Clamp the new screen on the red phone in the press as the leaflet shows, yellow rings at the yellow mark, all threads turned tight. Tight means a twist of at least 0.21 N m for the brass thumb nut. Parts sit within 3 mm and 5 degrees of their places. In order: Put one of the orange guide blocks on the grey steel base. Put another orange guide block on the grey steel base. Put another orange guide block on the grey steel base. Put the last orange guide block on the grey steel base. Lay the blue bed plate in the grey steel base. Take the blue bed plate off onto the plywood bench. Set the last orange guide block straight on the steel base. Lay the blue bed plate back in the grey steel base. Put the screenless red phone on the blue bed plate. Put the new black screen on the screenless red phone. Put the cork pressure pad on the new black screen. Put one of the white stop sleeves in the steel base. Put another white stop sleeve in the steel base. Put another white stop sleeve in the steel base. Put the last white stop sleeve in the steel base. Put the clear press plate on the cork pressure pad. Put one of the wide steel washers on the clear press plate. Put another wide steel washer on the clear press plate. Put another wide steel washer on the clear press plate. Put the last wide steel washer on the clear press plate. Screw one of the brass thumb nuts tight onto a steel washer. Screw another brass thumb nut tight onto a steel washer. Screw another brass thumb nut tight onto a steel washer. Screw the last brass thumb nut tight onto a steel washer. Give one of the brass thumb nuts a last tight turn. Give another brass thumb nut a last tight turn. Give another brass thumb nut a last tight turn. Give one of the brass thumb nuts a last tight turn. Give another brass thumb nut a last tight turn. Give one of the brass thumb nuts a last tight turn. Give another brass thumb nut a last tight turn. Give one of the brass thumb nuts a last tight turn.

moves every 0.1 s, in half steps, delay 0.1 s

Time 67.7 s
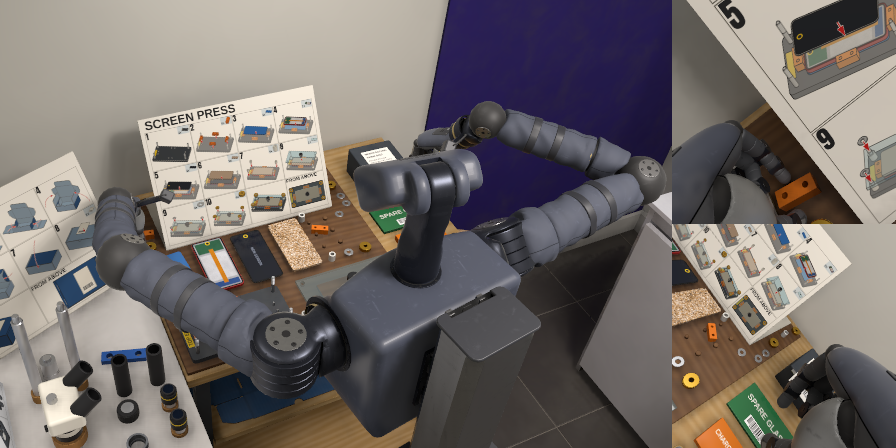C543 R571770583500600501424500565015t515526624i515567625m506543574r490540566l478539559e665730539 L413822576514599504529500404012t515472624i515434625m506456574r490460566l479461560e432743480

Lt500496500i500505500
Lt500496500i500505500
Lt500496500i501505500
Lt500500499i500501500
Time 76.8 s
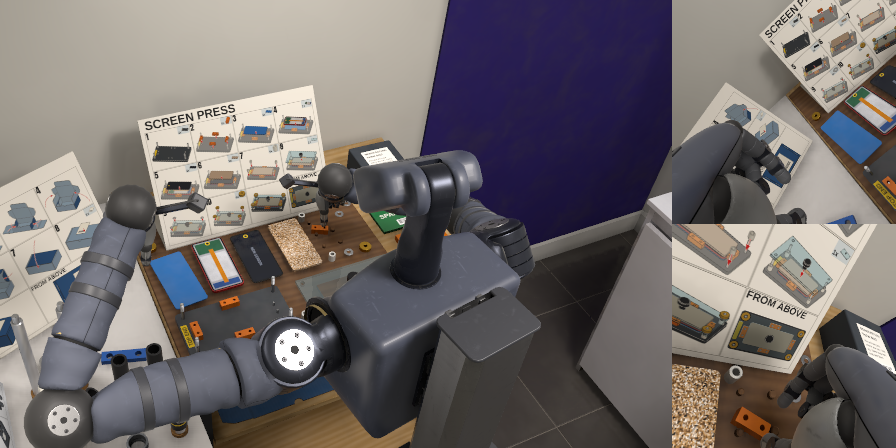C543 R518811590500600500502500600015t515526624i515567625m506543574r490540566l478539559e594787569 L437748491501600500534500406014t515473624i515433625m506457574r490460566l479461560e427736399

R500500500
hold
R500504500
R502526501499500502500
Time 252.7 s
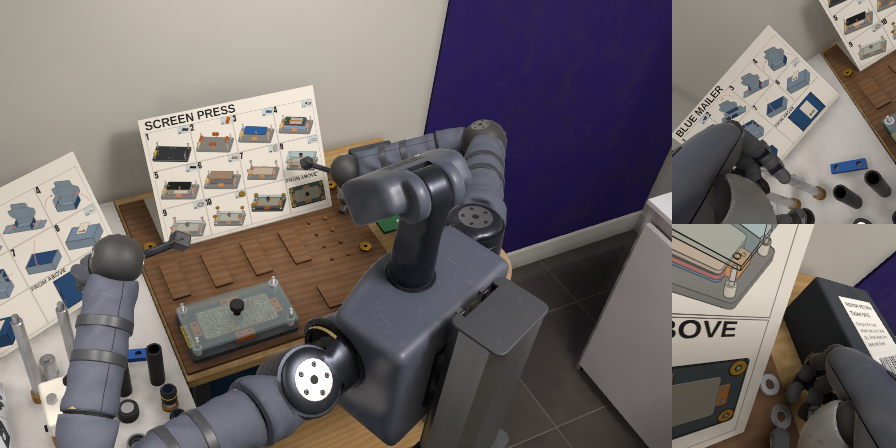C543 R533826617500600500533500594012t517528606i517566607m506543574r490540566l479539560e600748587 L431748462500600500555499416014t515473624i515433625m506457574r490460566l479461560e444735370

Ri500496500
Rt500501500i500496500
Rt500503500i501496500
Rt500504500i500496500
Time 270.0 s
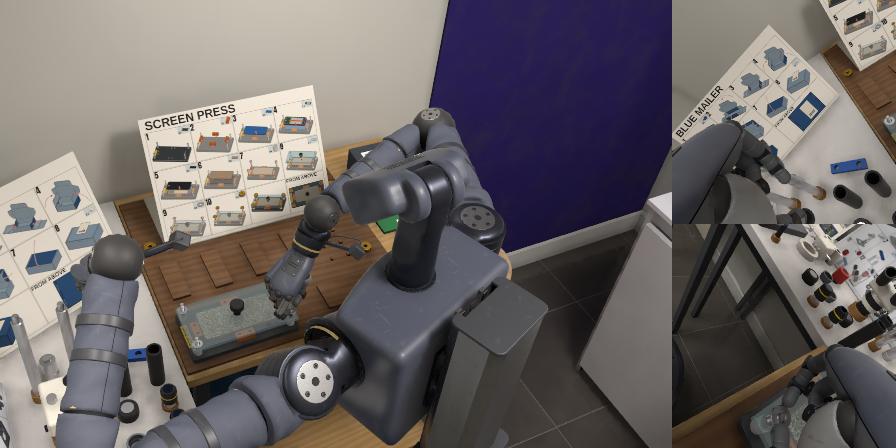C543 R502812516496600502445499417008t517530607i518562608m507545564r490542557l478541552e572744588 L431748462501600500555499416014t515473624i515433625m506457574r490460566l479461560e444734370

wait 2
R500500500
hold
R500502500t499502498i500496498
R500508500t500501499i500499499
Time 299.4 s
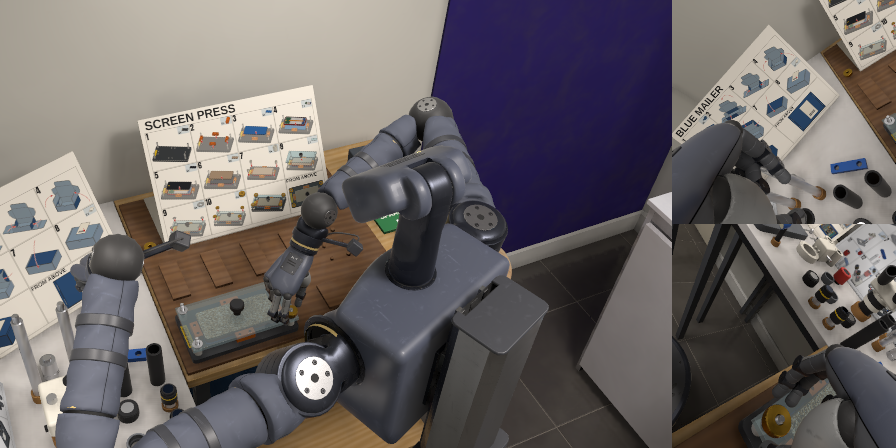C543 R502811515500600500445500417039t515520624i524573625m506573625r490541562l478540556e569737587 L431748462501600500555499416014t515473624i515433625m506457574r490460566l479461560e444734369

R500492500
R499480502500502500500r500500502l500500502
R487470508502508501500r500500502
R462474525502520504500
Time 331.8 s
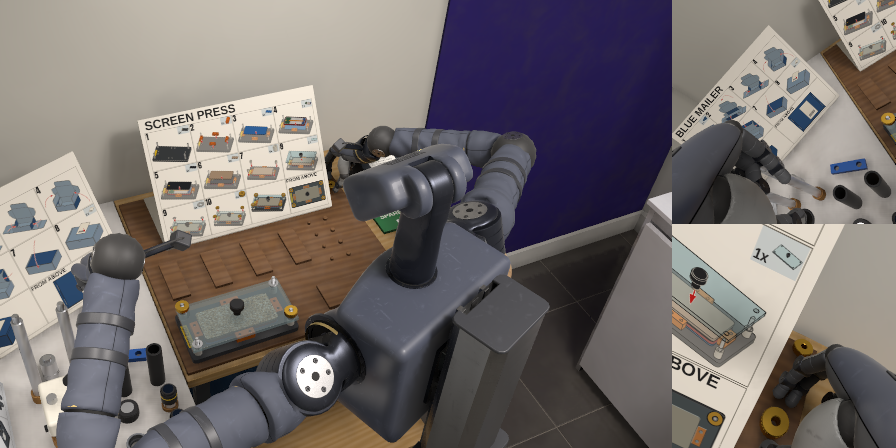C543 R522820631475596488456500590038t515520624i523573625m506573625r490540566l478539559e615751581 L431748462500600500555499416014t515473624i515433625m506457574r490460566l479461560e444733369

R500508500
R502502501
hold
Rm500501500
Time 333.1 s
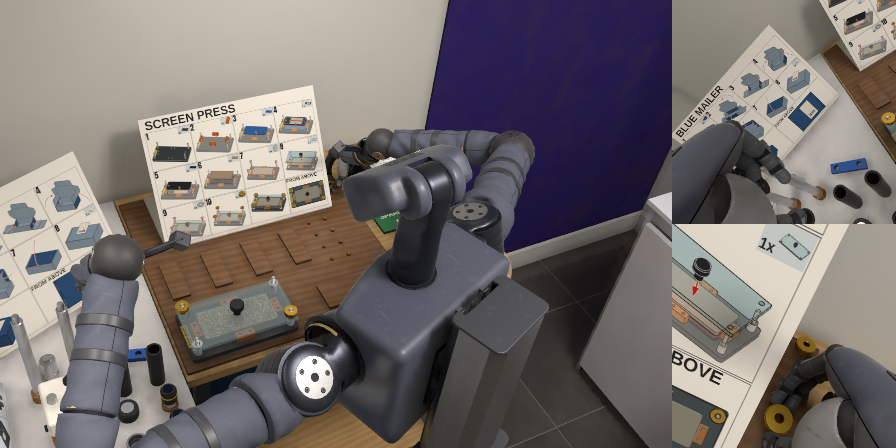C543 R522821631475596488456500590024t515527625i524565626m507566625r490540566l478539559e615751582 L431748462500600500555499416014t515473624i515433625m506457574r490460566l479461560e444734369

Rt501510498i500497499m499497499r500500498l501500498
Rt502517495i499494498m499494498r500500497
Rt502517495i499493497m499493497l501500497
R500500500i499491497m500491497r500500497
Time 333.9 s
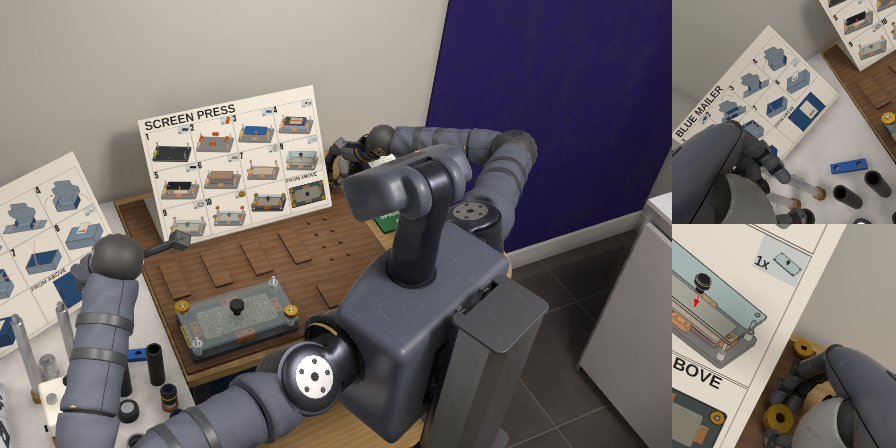C543 R524816630476596488453499588021t515530624i524564625m507566625r490540560l479540555e618749580 L431748463501600500555499416014t515473624i515433625m506457574r490460566l479461560e444734369

R551472445500470500500r500501497l500501498
R550486425500466500500
R521494411501464498500
R488492403501462498500i498493498r500501498l500501498
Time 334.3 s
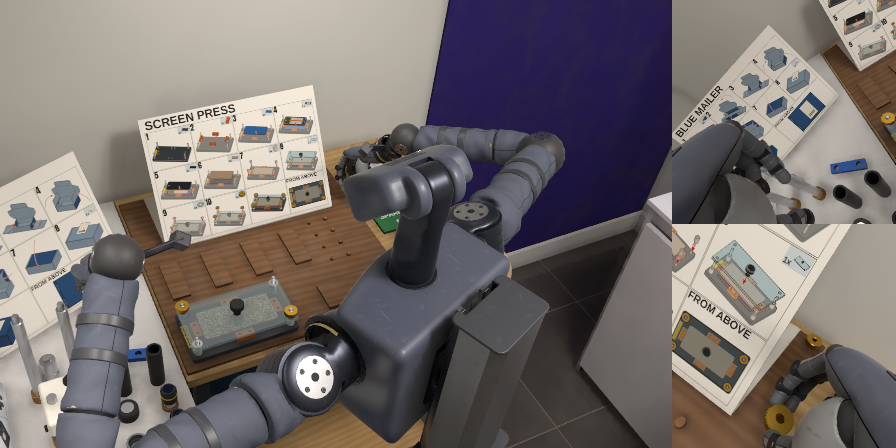C543 R533812615480597483433499575021t515529624i524564625m507565625r490541558l479541553e630745574 L432747462500600500554499416014t515473624i515433625m506457574r490460566l479461560e444734369

R462492402499462497500
R450492406498464499500
R446490408500464500500r499502499
R446490408500464500500
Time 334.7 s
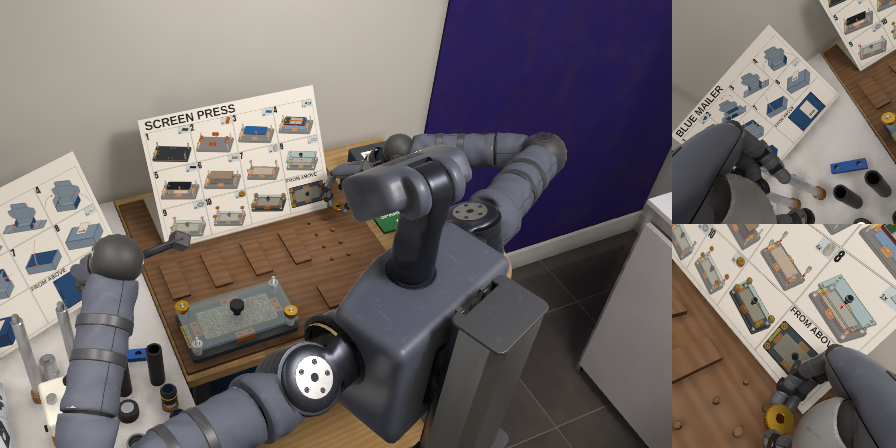C543 R523810594486597479416499554021t515529624i523564625m507565625r490542556l478541551e627746575 L431748462501600500555499416014t515473624i515433625m506457574r490460566l479461560e444734369

R446490408501464498500
R446490408501466498500e454508525
R446490408500466500500e449506526
R446490408500464500500e443506527
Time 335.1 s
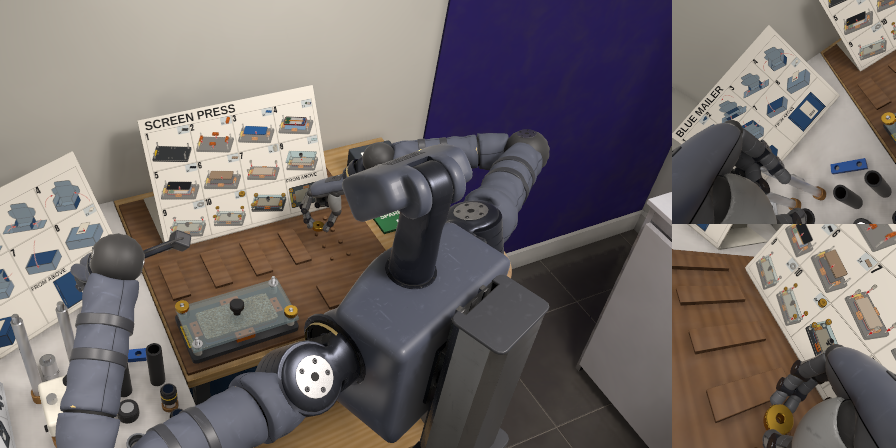C543 R512808574492597477405500530021t515529624i523564625m507565625r490543556l478541551e618748580 L431748462500600500555499416014t515473624i515433625m506457574r490460566l479461560e444733369

R447490409501464498500
R446488408502464501500
R447490407502464501500
R447490409500466500500
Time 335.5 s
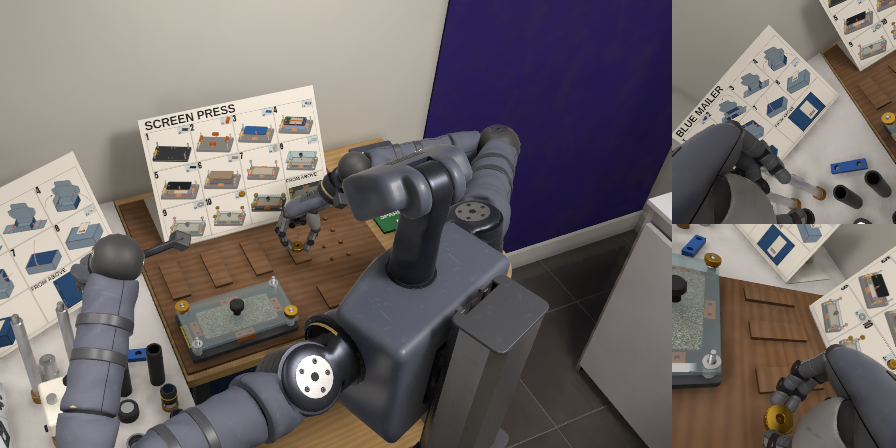C543 R501806554499597477400500503021t515529624i523564625m507565625r490543556l478541551e603750586 L431748462500600500555499416014t515473624i515433625m506457574r490460566l479461560e444733369

R454492421500470500500
R461492433502474501500
R473494451502480501500
R482496466500488500500
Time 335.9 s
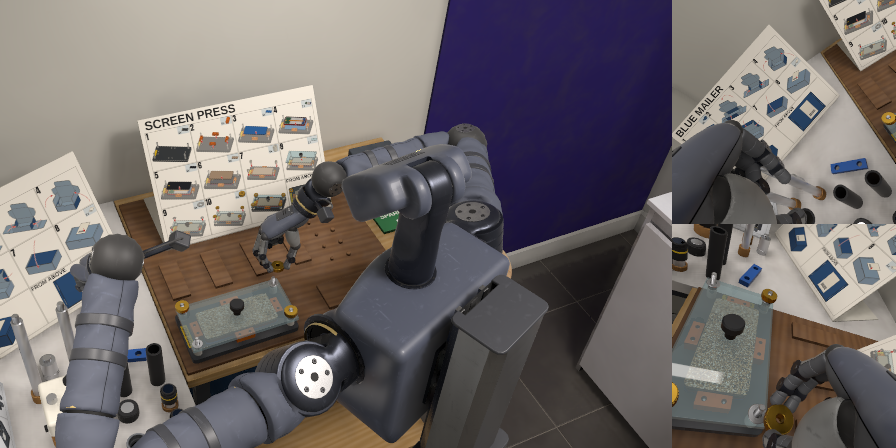C543 R492805540504598479401500483021t515529624i523564625m507565625r490543556l478541551e588753588 L431748462500600500555499416014t515473624i515433625m506457574r490460566l479461560e444733369

R491498484
R498498496499498502500
hold
R500500500500500500500
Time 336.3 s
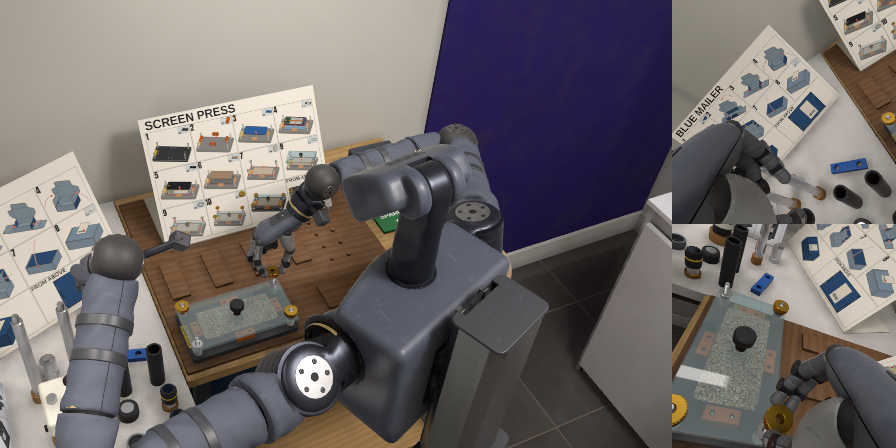C543 R491804538504598478402499481021t515529624i523564625m507565625r490543556l478541551e586753588 L431748462500600500555499416014t515473624i515433625m506457574r490460566l479461560e444733369

R500500500
hold
R503502499503500499500
R503506499e497494501
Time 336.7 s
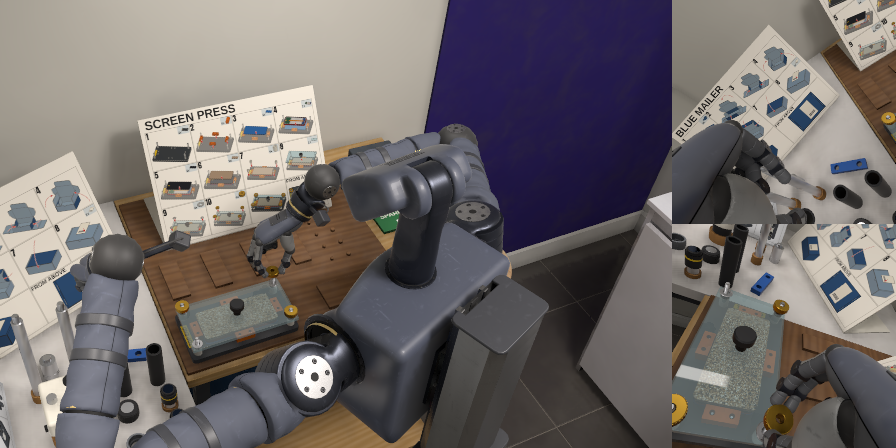C543 R491805538504598479402500481021t515529624i523564625m507565625r490543556l478541551e585753588 L431748462501600500555499416014t515473624i515433625m506457574r490460566l479461560e444733369

R501512498503500499500
R501514498
R501516498
R500516500
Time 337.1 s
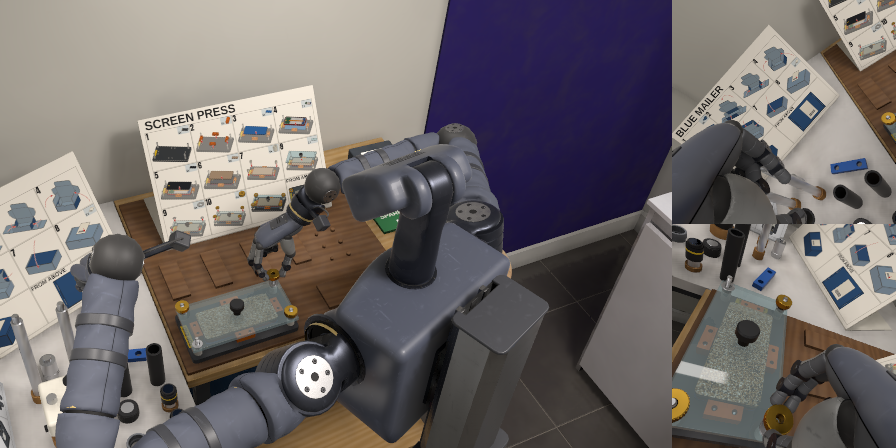C543 R492807537504598480402501481021t515529624i523564625m507565625r490543556l478541551e585753588 L431748462501600500555499416014t515473624i515433625m506457574r490460566l479461560e444733369

R500512500
R500508500
hold
R499502502
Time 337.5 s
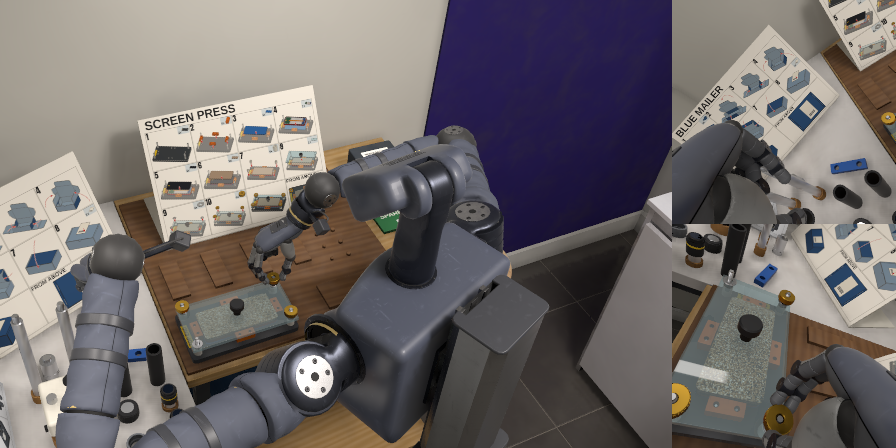C543 R492809537504598480402500481021t515529624i523564625m507565625r490543556l478541551e585754588 L431748462500600500555499416014t515473624i515433625m506457574r490460566l479461560e444733369

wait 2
R502504501500534500500e508518496
R503504499501566498500
R504502501500582500500
R503504499500592500500
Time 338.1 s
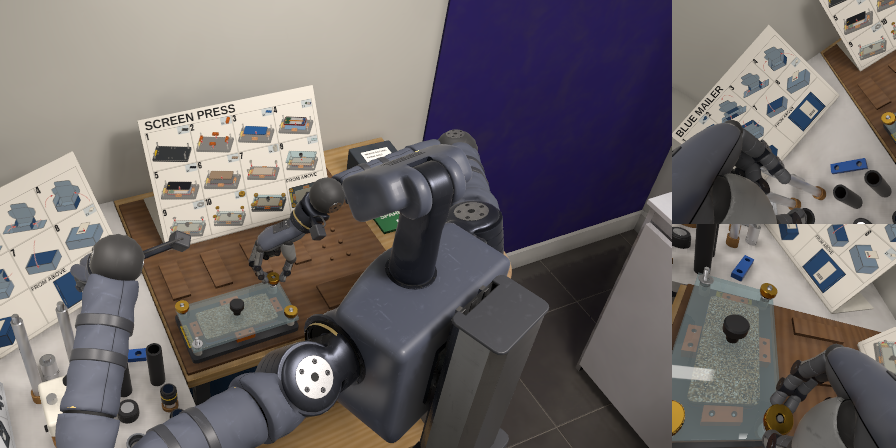C543 R492809537499598480401501511021t515529624i523564625m507565625r490543556l478541551e585759587 L431748462500600500555499416014t515473624i515433625m506457574r490460566l479461560e444733369

R503504499500602500500
R503502499502610501500e408554479
R501502498502610501500
R501502498502592501500
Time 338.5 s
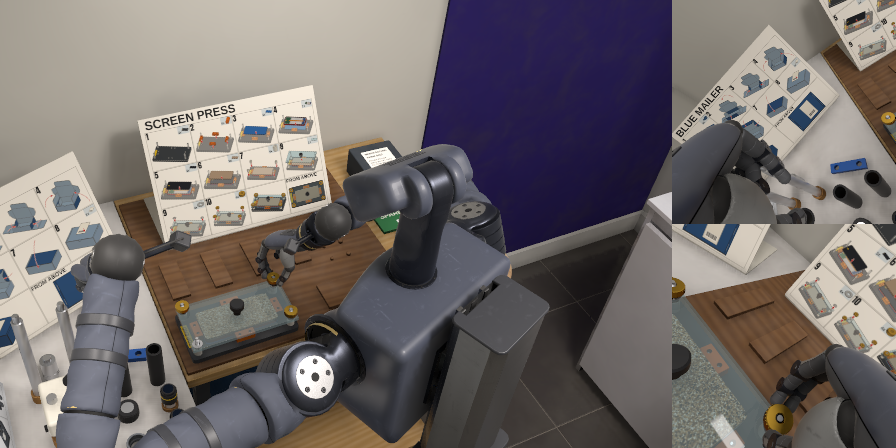C543 R492809537485598486435500576021t515529624i523564625m507565625r490543556l478541551e568770582 L431748462500600500555499416014t515473624i515433625m506457574r490460566l479461560e444733369

R501502498501572498500t501517495i500494499e415522469
R502502497499562497500e412460487
R501502498501554498500e415418498
R500502500501532498500e450438503
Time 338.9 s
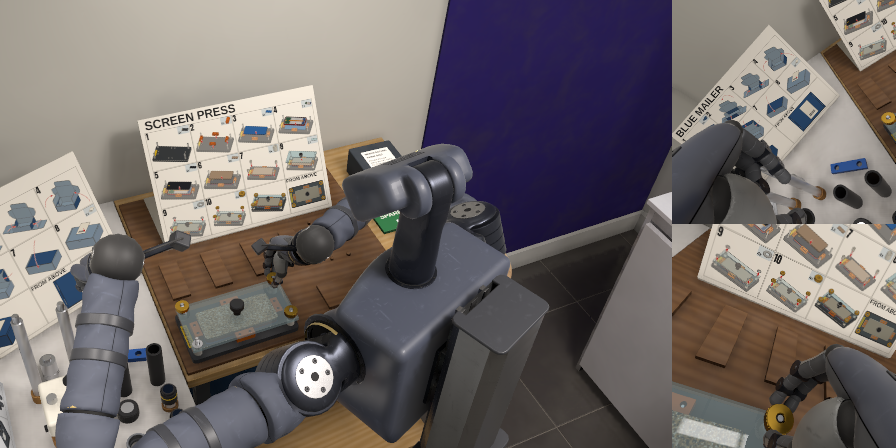C543 R492809537480598496483501598021t514530624i524564625m507566625r490543556l478541551e551765579 L431748462500600500555499416014t515473624i515433625m506457574r490460566l479461560e444733369

hold
hold
Rt503514496
Rt501507499i499497500m500496499
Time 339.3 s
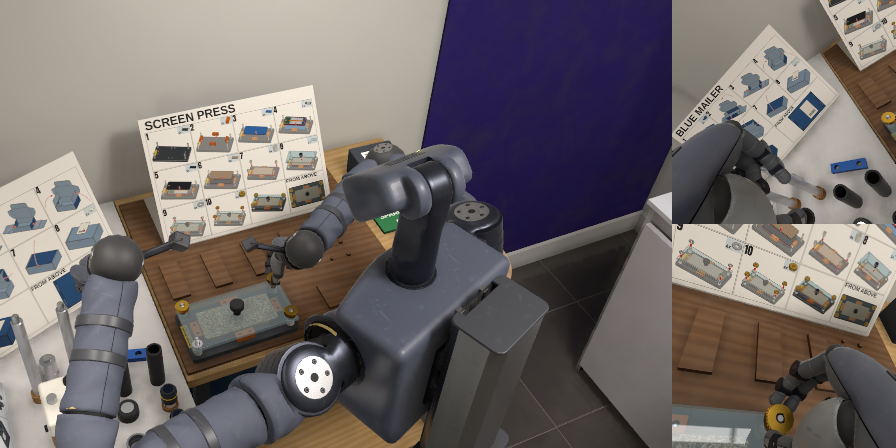C543 R492809537480598498492500600020t514529624i524564625m507566625r490543556l478541551e548762578 L431748462500600500555499416014t515473624i515433625m506457574r490460566l479461560e444733369

Rt499500500i500501500m500501500
Rt499498500i500502500m500502500
Rt500498500i500503500m500503500
Rt500497500i500504500m500504500
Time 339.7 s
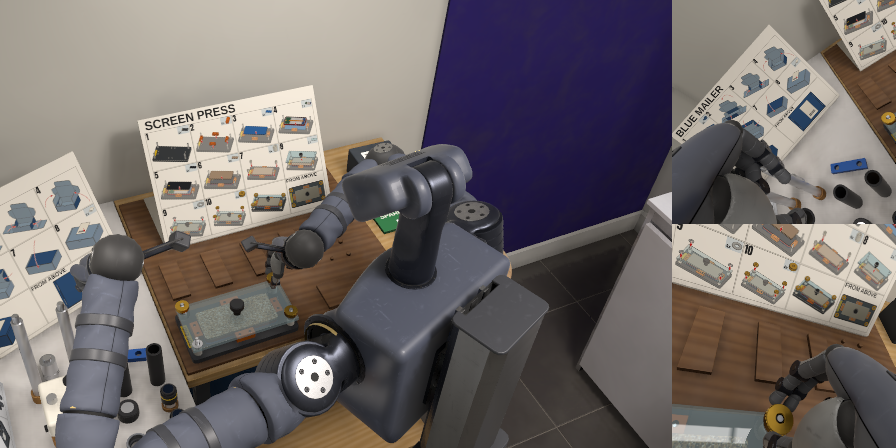C543 R492810537480598498492500600024t514527624i524566625m507567625r490543556l478541551e548762578 L431748462501600500555499416014t515473624i515433625m506457574r490460566l479461560e444733369

Rm500503500
Rm500501500
Rt501498500i500501500r500499502l501498502
R497500501503500485500i500501500r500498506l501498505e474472495
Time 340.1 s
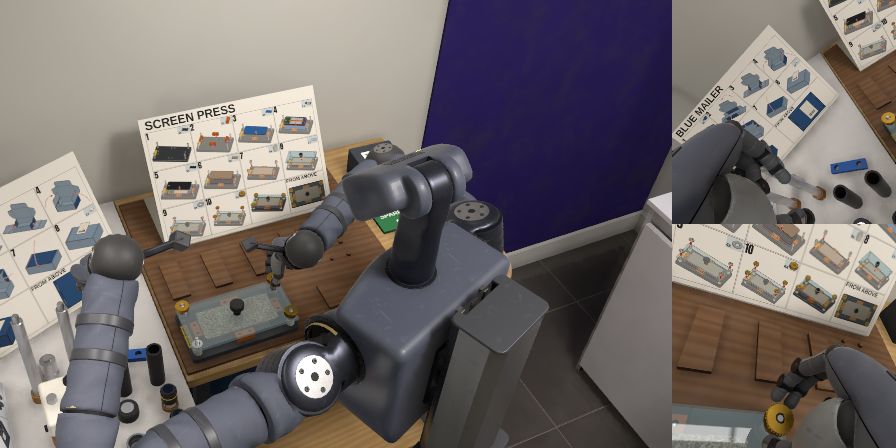C543 R492810537480598498491501600030t514525624i524569625m507570625r490543556l478541551e548762578 L431748462501600500555499416014t515473624i515433625m506457574r490460566l479461560e444733369

R493500500506500463500m499500500r500499504l500499504e444440487
R483494508505492465500i499501500r500499503l500499503e453426490
R475490519502482482500r500498504l500500502e487446501
R475494527501476496500e512468511
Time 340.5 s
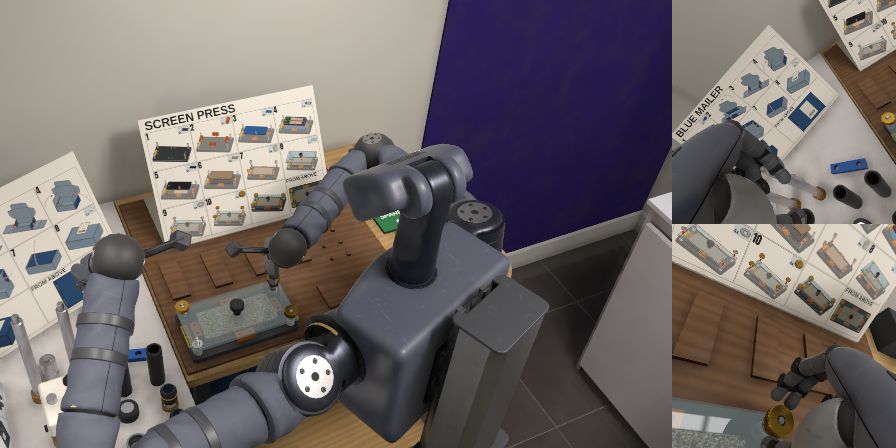C543 R490809538500600500487500599032t514523624i524570625m506570625r490541561l478539556e541750577 L431748462501600500555499416014t515473624i515433625m506457574r490460566l479461560e444733369

R481500528500474500500l501500502e522478514
R488502528499474502500t500505499r500500502
R495502528499474502500t498509499r500501501l500500502
R505502525500474500500t496510499r500501501l500500502
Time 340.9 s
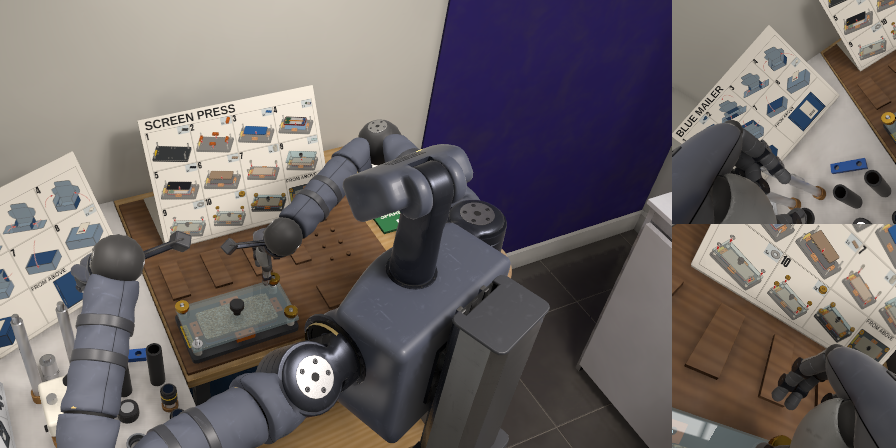C543 R486809543500600500469500595038t519518625i523570625m506570625r490539565l479539558e546746580 L431748462501600500555499416014t515473624i515433625m506457574r490460566l479461560e444733369

R517502518500472500500t494508499
R525502509500472500500t491505499
R527500499500472500500t492500499
R523500487500472500500t493496500
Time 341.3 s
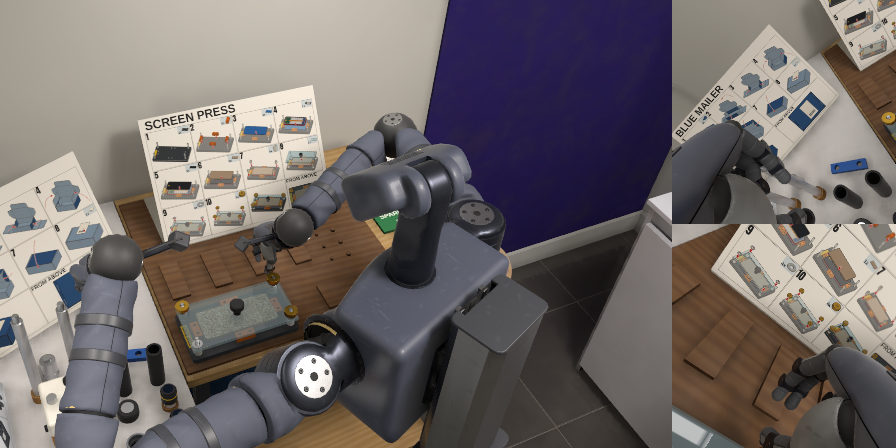C543 R489809547501600500451500587025t515531623i523570625m506570625r490540566l478539559e555744584 L431748463501600500555499416014t515473624i515433625m506457574r490460566l479461560e444733369

R514498478500474500500t497494501
R504498472500474500500t499494501
R497498469500474500500t502493501e497490501
R488498471499474502500t504493501e492488497
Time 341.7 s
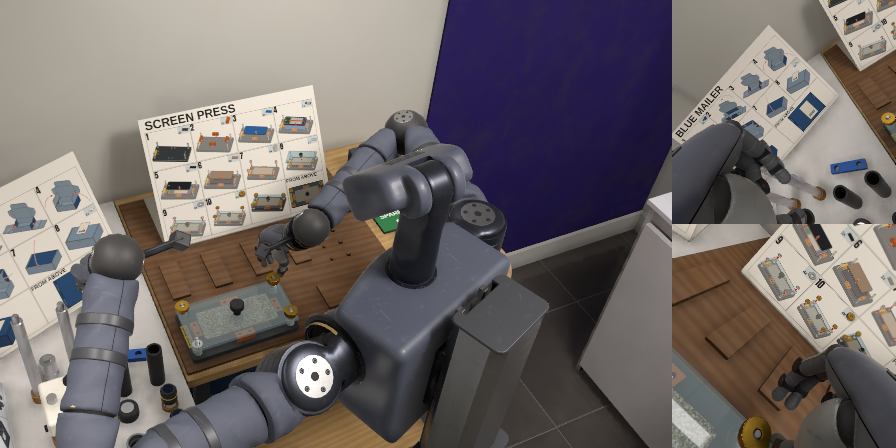C543 R491809542501600500435500576028t508527623i523570625m506570625r490540566l478539559e557743585 L431748463501600500554499416014t515473624i515433625m506457574r490460566l479461560e444733369

R479498474499474502500t508495502
R471500483500474500500t510498501
R467502492500474500500t510503501
R469502503499476502500t508507500
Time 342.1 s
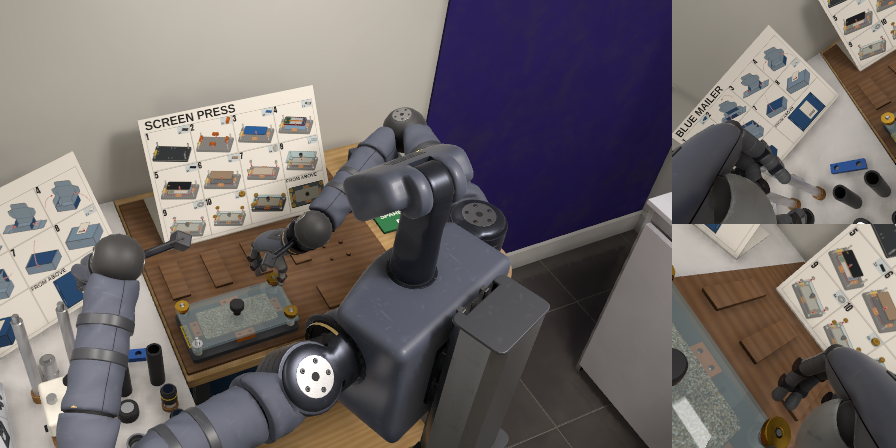C543 R487809537501600500421501561040t513515625i523570625m506570625r490540566l478539559e556742584 L431748462500600500555499416014t515473624i515433625m506457574r490460566l479461560e444733369

R474502514499476502500t504509499
R484502520501474503500t500508499
R492502523502474501500t498505499
R503500524500474500500t494503500
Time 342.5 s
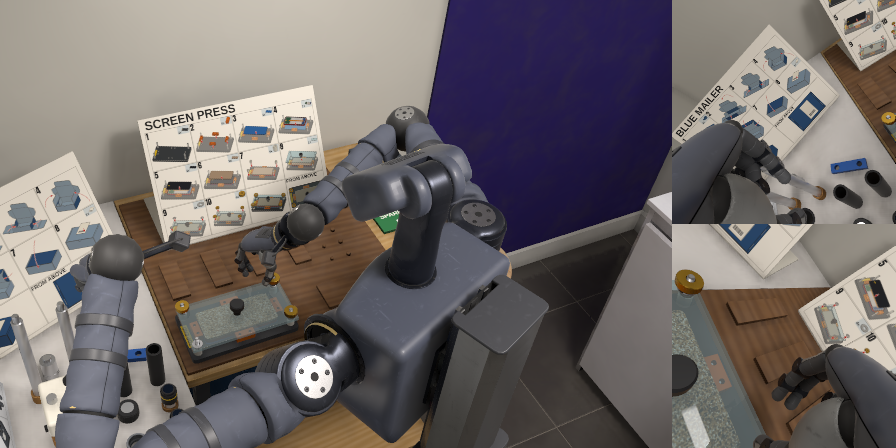C543 R482809539500600500411500545031t523525624i523570625m506570625r490540566l478539559e560741586 L431748462501600500555499416014t515473624i515433625m506457574r490460566l479461560e444733369

R513500521500474500500t492500500
R523500513500474500500t491497500e544490510
R528500502500474500500t492494501e540488508 Le500500500
R528500490498474499500t494491501e534488506
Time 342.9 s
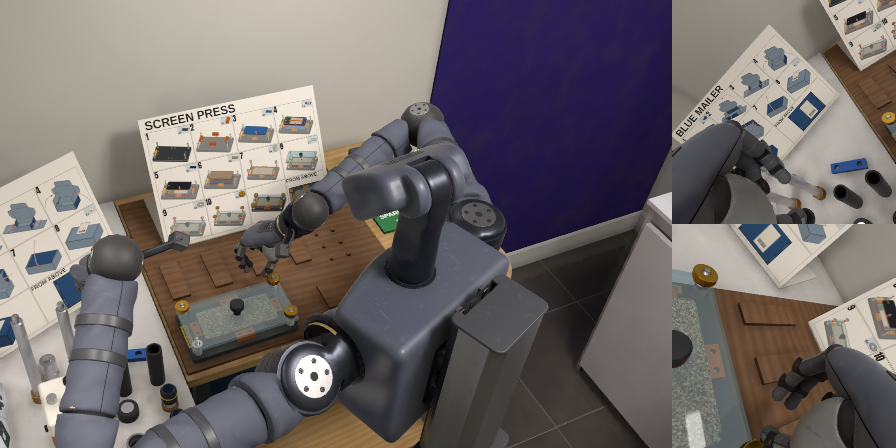C543 R484809543500600501404500527023t516532623i523570625m506570625r490540566l478539559e568739587 L431747462501600500555499416014t515473624i515433625m506457574r490460566l479461560e444733369

R525500481498474499500t497488502
R516500472500474500500t500487502
R509500465500474500500t504489502
R497500464497474501500t507494501
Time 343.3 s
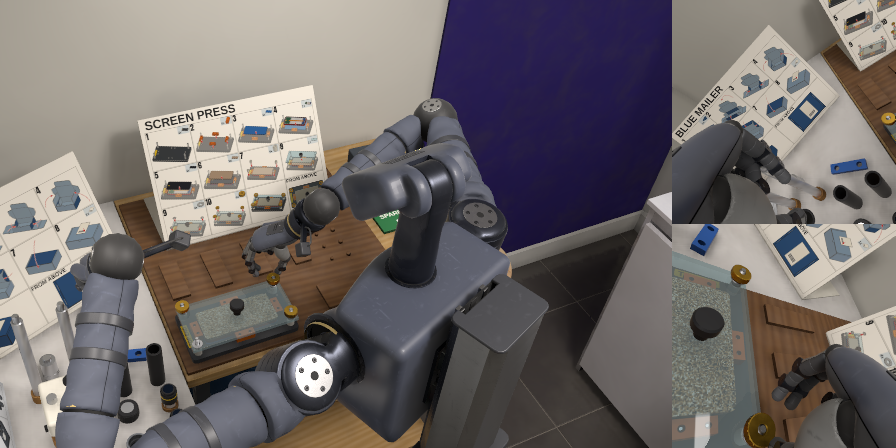C543 R489809539500600501400500508035t507520624i523570625m506570625r490540566l478539559e572738588 L431748463500600500554499416014t515473624i515433625m506457574r490460566l479461560e444733369

R487500469497474501500t507499501
R480502479500474500500t506503500
R475502488500474500500t504507500
R475504498500474500500t502509499e477478494
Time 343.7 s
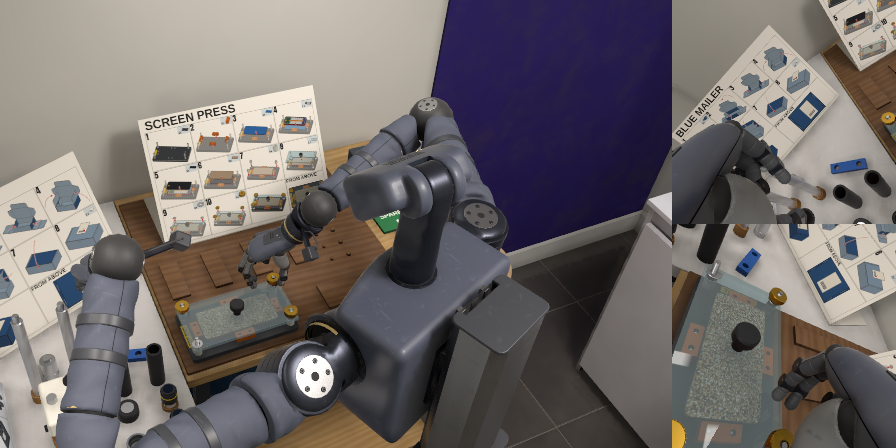C543 R486809533500600500401500489042t517514625i523570625m506570625r490540566l478539559e567736587 L431748462500600500555499416014t515473624i515433625m506457574r490460566l479461560e444733369

R477502506500474500500t499511499e486478496
R482502517500474500500t496511498e495478497
R491502525500474500500t493508499e504476498
R503500528500474500500t491504499e510474499
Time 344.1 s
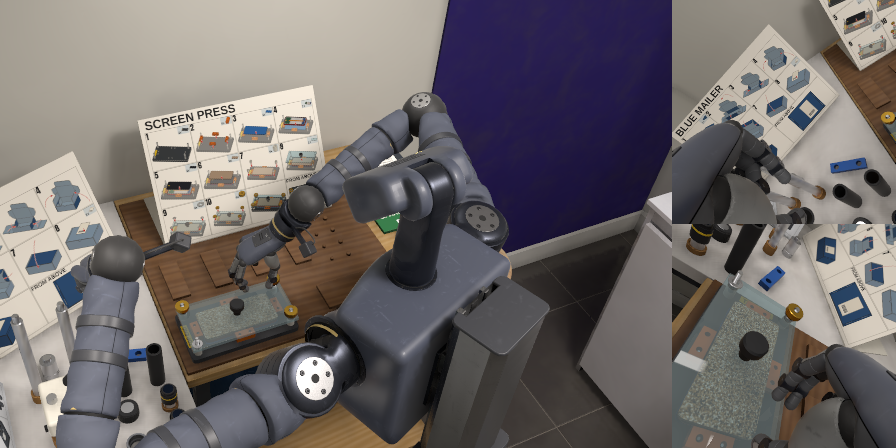C543 R482810533501600500405501470028t522527624i523570625m506570625r490540566l478539559e565731586 L431748462501600500555499416014t515473624i515433625m506457574r490460566l479461560e444734369

R515500524500474500500t491498500e516480501
R522500517500476500500t493495501e522486503
R529500507500474500500t496492501
R531500497500474500500t499490502
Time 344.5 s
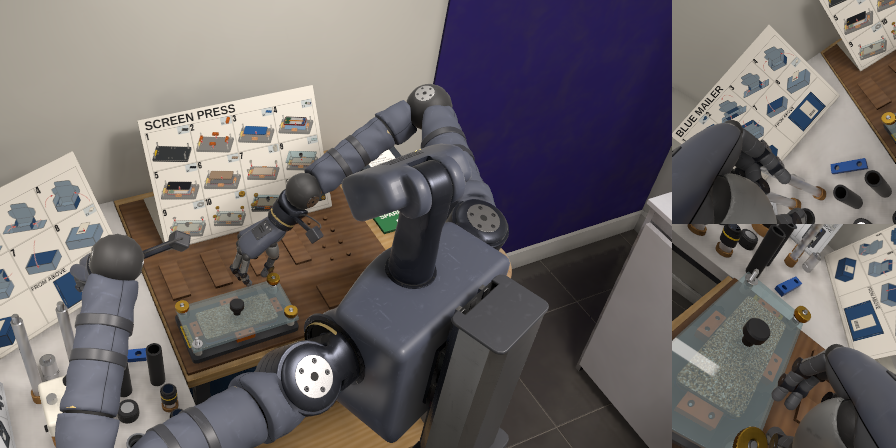C543 R484809538500600500412500452023t511532622i523570625m506570625r490540566l478539559e569728586 L431748462501600500555499416014t515473624i515433625m506457574r490460566l479461560e444734369

R531500487498474499500t502489502
R528500476498474499500t505490502
R521502468498474499500t509494502
R509502465498474499500t510499501
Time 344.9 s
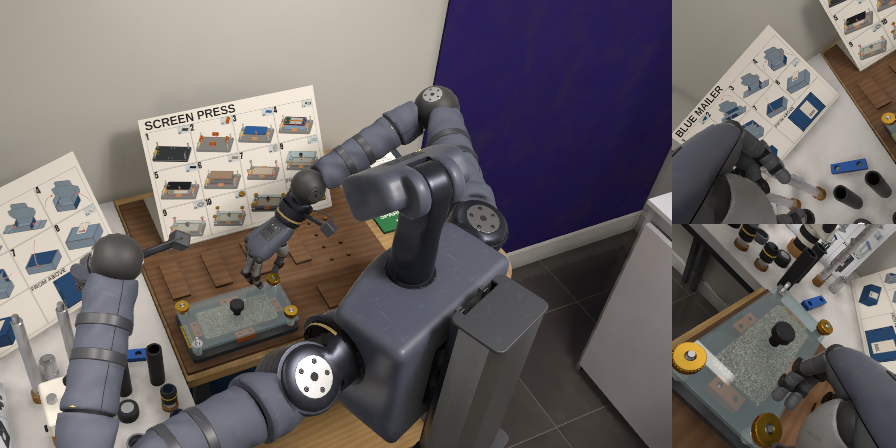C543 R490809535500600500423500436038t508517624i523570625m506570625r490540566l478539559e571731587 L431748463500600500554499416014t515473624i515433625m506457574r490460566l479461560e444734369

R498502467498474499500t509505500
R487502472500474500500t507509500
R482504481500474500500t503511499e463514494
R478504493500474500500t499512499
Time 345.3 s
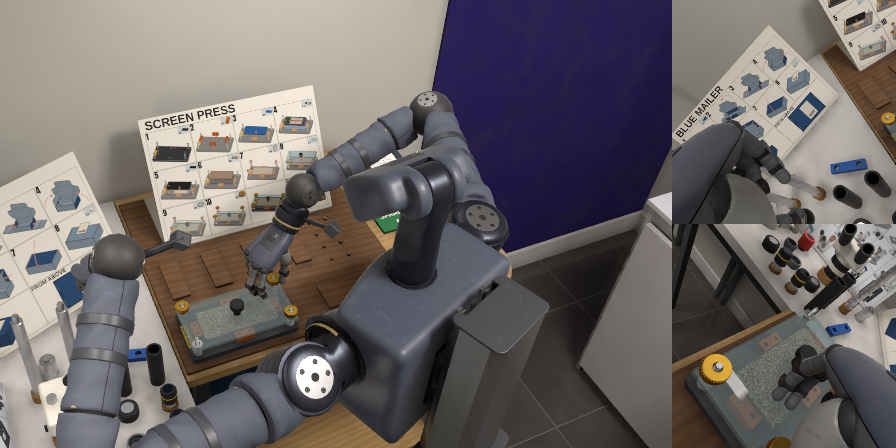C543 R489810529500600500437500422040t521515625i523570625m506570625r490540566l478539559e566734587 L432748462500600500554499416014t515473624i515433625m506457574r490460566l479461560e444733369

R476502503500474500500t496510499
R481500514500474500500t493507499
R488500521500474500500t491501500
R501500527500474500500t492498500
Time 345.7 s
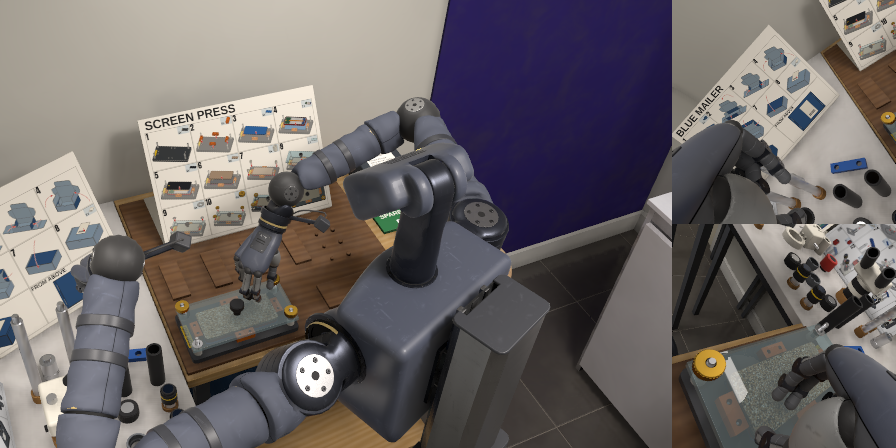C543 R485810530500600500453500412025t520530623i523570625m506570625r490540566l478539559e561738586 L431748462500600500555499416014t515473624i515433625m506457574r490460566l479461560e445733369

R511500527500472500500t493494501
R522500522501472498500t496492501
R530500516499474497500t499489501
R530502516498482499500t502489502
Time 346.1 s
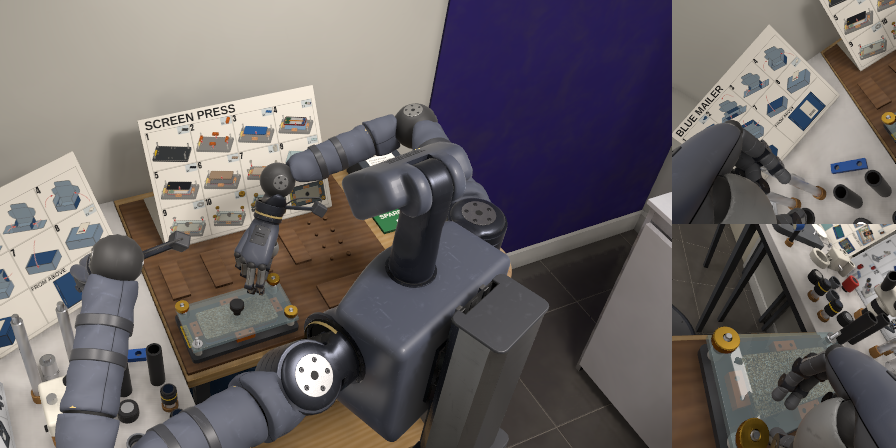C543 R487809534500600501472500404025t509530623i523570625m506570625r490540566l478539559e562741586 L431748462501600500555499416014t515473624i515433625m506457574r490460566l479461560e444733369

R527506518t506491502
R517506514t508495501
R506502506t504500500
Rt502503500
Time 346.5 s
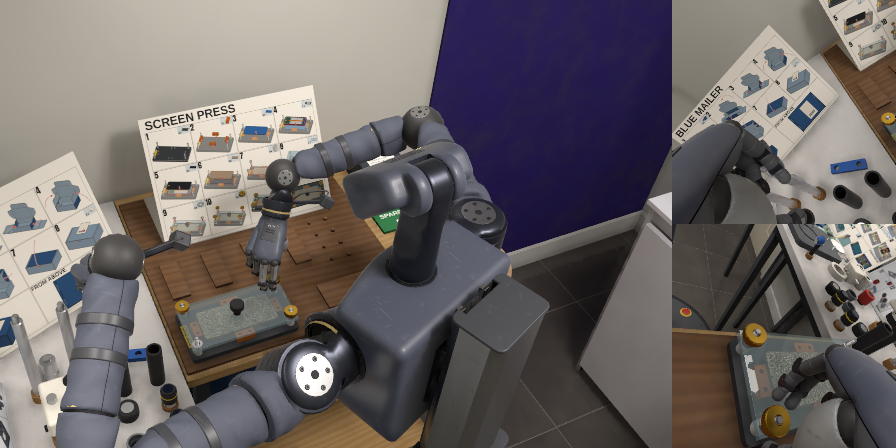C543 R492810537500600499477499403036t514519625i523570625m506570625r490540566l478539559e566742587 L432747463500600500554499416014t515473624i515433625m506457574r490460566l479461560e444733369

Rt500504500
hold
R508498488501494498500e494490501
R515494474500486500500e493490500
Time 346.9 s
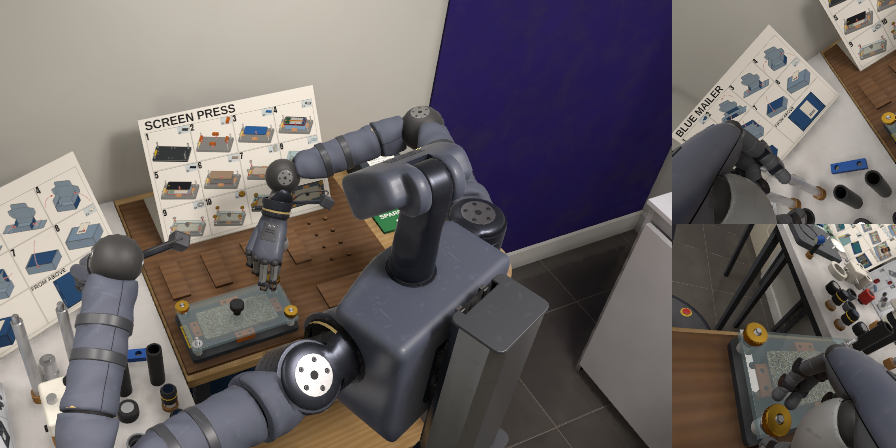C543 R492810537500600500477500403032t515523625i523570625m506570625r490540566l478539559e565742587 L431748462501600500555499416014t515473624i515433625m506457574r490460566l479461560e444733369

R515496467500482500500e489494498
R512498467500482500500
R504500469500480500500t500507499
R493502471500480500500t499510499
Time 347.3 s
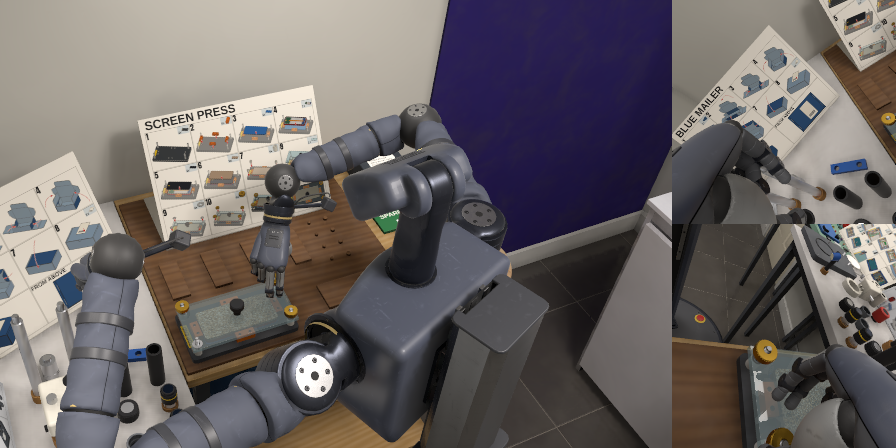C543 R495810531500600500490500401039t517516625i523570625m506570625r490540566l478539559e562741586 L431747463500600500554499416014t515473624i515433625m506457574r490460566l479461560e444733369

R481502478500480500500t497511498
R475502488500480500500t494508498
R473500501499480502500t491505499
R479500513500480500500t493499500
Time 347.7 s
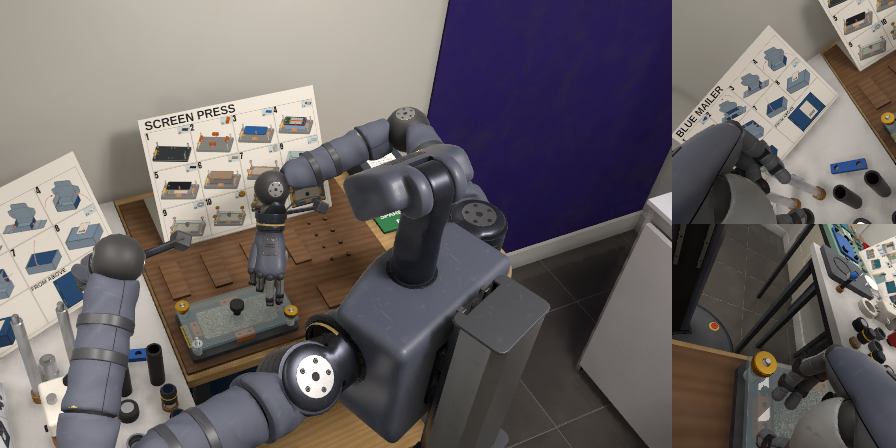C543 R492810527500600500505500400026t517530623i523570625m506570625r490540566l478539559e555743584 L431748462500600500555499416014t515473624i515433625m506457574r490460566l479461560e444733369

R487500520500480500500t496497501
R495498526500480500500t498495501
R505498528500480500500t500494501
R514498526500480500500t502493501e502494501
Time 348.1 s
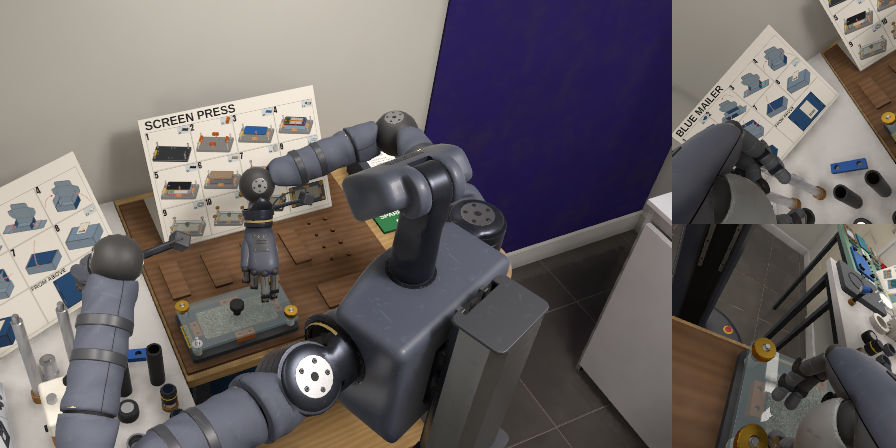C543 R489809531500600500520500402026t510529623i523570625m506570625r490540566l478539559e552744583 L431748462500600500555499416014t515473624i515433625m506457574r490460566l479461560e444733369

R524500521500482500500t505492501
R532500514501482498500t508493502
R535502505501480498500t510497501
R534504492501480498500t510502501
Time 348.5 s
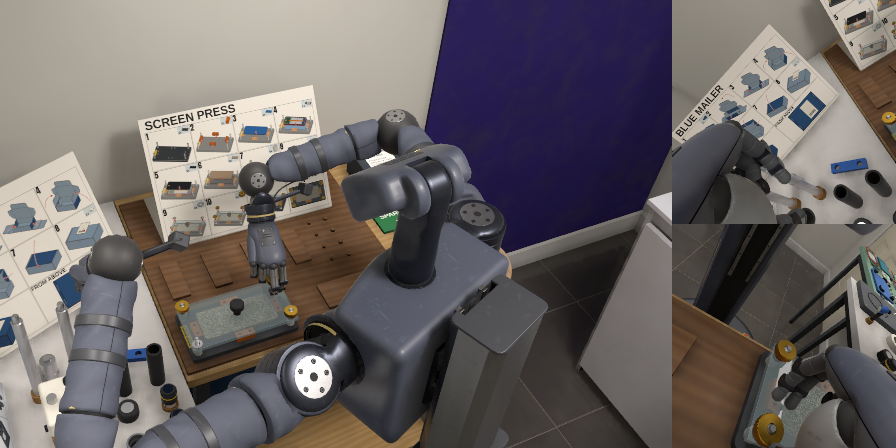C543 R493809535500600500534500406038t510517624i523570625m506570625r490540566l478539559e553743583 L431748462501600500555499416014t515473624i515433625m506457574r490460566l479461560e444733369

R525504481500482500500t507505500
R515502474498482499500t503507500
R503502473498480499500t500507499
R494502477500480500500t497505499
